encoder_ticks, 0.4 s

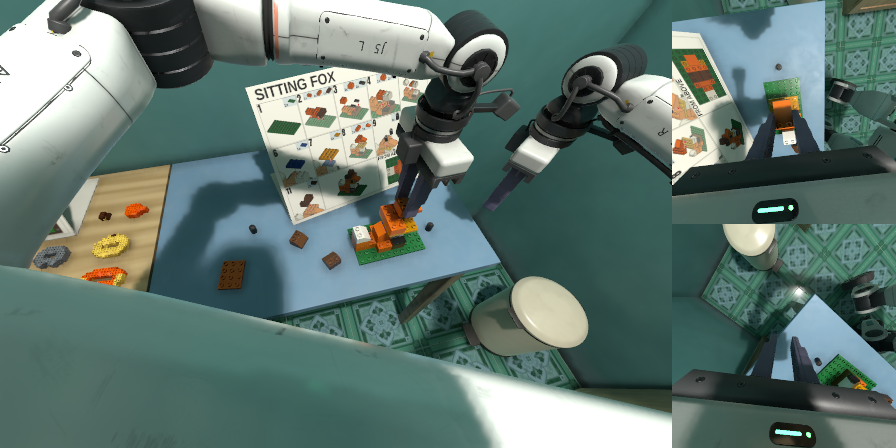R joints 74 39 -70 81 -104 97 -18, 540 -255 88, 0 0 -100, -83 56 0, 26. L joints 101 -1 -103 76 -75 81 11, 454 -58 130, -1 1 -100, -89 -45 1, 30. Torso joints 314. Head 12 57. Camera 138 14 510, 53 11 -84, 21 -98 0
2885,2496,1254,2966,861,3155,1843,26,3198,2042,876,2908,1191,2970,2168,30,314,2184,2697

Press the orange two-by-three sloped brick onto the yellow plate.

2885,2496,1254,2966,862,3155,1842,26,3172,2007,865,2864,1175,2952,2160,21,314,2184,2697
